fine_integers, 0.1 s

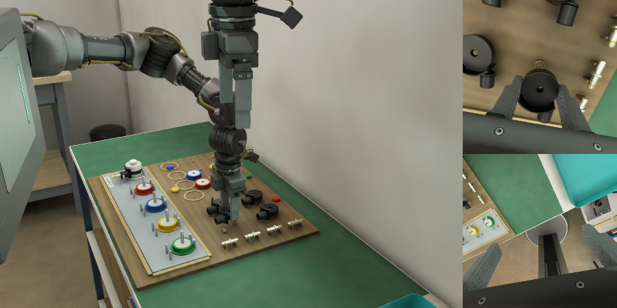R 457 -30 1308, 0 0 -100, 0 -100 0, 110. L 521 345 886, 1 1 -100, 25 -97 0, 47. Base. Camera 317 -689 1539, 18 89 -42, 98 -21 -1
45660,-3034,130796,31412,-7,-19,11000,52100,34495,88645,-31105,-3964,-126,4668,0,0,0

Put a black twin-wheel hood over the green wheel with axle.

45583,-3041,130829,31415,-6,-2,11000,48052,32231,90824,-31117,-3958,-91,3441,-14,1,4
